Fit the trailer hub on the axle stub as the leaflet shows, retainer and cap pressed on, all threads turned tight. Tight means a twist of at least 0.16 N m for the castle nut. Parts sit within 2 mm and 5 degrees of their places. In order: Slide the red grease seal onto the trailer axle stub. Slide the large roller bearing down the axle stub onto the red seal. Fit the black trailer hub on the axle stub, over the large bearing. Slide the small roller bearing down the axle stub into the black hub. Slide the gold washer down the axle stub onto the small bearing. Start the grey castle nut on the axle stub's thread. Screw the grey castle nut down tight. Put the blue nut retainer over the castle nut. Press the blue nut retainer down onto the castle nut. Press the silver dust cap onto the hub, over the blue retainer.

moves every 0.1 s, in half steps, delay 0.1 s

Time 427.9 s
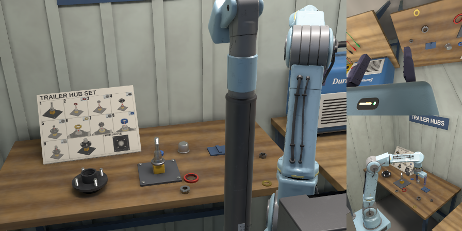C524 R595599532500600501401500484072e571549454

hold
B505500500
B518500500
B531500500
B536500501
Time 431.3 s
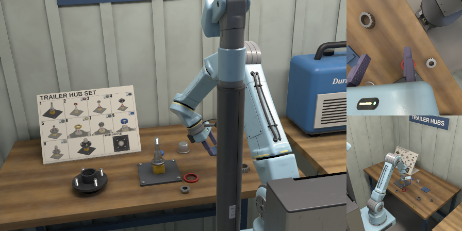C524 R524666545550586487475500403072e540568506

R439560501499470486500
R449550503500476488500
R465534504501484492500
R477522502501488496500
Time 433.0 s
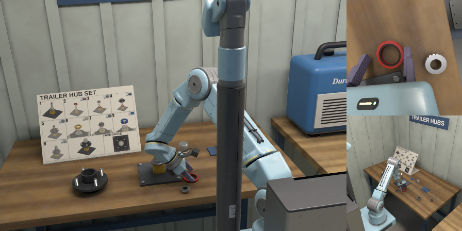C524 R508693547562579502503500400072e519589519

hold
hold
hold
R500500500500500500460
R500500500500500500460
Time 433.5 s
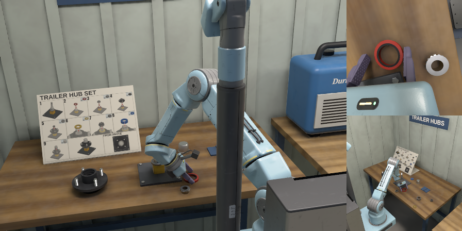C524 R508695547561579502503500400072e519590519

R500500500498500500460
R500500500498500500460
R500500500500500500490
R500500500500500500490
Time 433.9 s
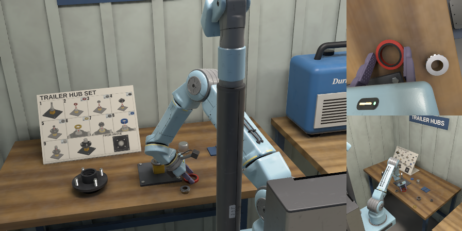C524 R508695547562579501503500400057e519590519

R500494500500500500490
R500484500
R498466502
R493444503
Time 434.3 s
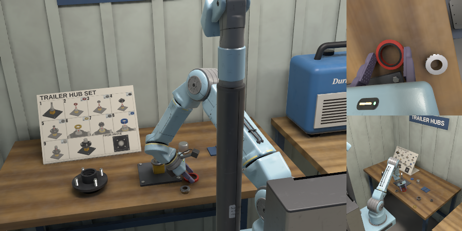C524 R508693547562579501503500400056e519589518

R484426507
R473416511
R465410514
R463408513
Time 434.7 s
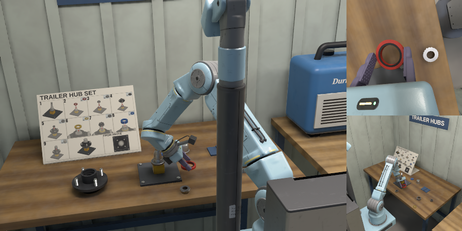C524 R505678548561579502503500400056e521582513

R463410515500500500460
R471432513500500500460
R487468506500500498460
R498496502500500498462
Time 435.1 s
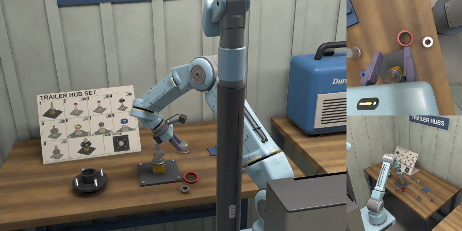C524 R497660551561579502503500400038e520577507

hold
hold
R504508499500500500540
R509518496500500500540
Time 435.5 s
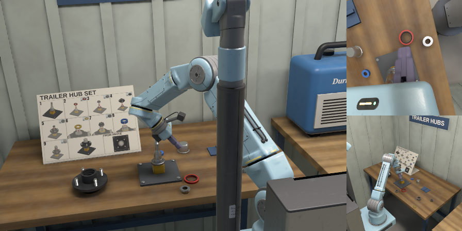C524 R497659551562579502503500400000e520577507

R516536491500500500540
R521552486500500500540
R528566483500500500540
R532574482500500500539
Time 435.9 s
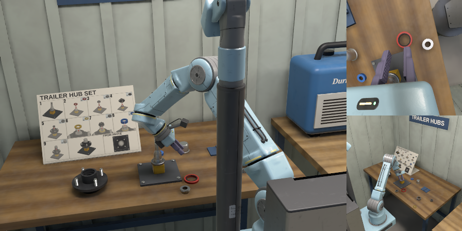C524 R500667549562579502503500400033e520578508

R532568482
R527560485
R518540489500500502500
R509524494
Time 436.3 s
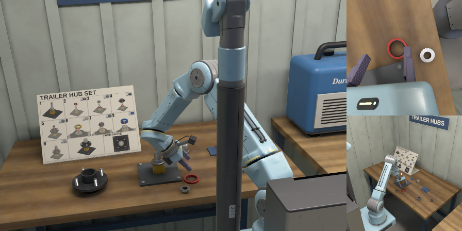C524 R507681546562579502503500400072e520582512

R505510497
hold
hold
hold
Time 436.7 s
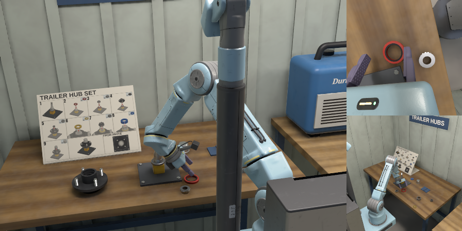C524 R508685545561579502503500400072e520583513

R500510502
R500522502
R502536502
R502540500
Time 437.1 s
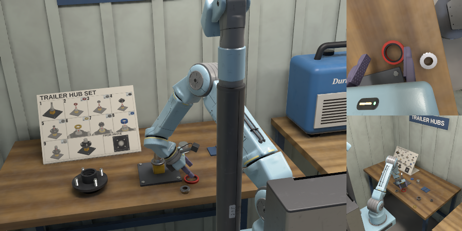C524 R508688545561579502503500400072e520584514

R500536500
R498524500
R500512500
hold
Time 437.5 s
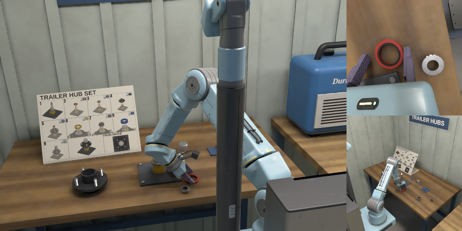C524 R508694545561579502503500400072e518589517

hold
hold
R500500500500500500460
R500500500500500500460
R500500500500500500460
